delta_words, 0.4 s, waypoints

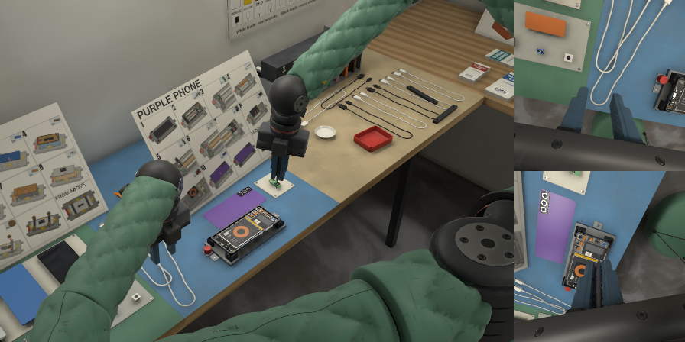R 48 836 1006, -9 99 -6, 97 8 -24, 9. L -198 867 785, -8 99 9, 72 0 69, 30. Base. Camera 994, 0 64 77, 100 0 0

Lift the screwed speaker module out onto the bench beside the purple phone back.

R right 112 up 32 away 97 tipnear 3 cw 7 tipleft 4 close 8 L right 70 down 35 away 79 tipnear 3 tipright 3 B500500500
